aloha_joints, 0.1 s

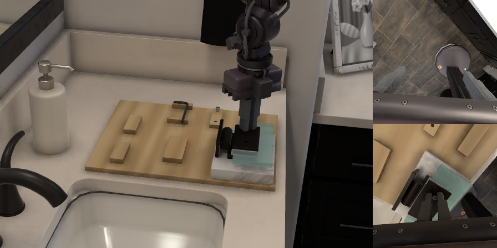R joints 4 134 -57 135 -27 5 -157, 206 -449 84, 0 0 -100, -100 1 0, 9. L joints 7 138 18 128 -71 51 142, 343 296 350, 0 0 -100, 0 -100 0, 110. Torso joints 835. Base. Camera 897 430 697, -46 -74 -49, -86 51 3
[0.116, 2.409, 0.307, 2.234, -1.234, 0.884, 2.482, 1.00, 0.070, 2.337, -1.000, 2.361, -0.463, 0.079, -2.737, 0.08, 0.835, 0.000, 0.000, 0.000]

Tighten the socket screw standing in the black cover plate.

[0.117, 2.408, 0.306, 2.235, -1.234, 0.884, 2.481, 1.00, 0.116, 2.315, -1.010, 2.359, -0.509, 0.075, -2.389, 0.00, 0.835, 0.000, 0.000, 0.000]
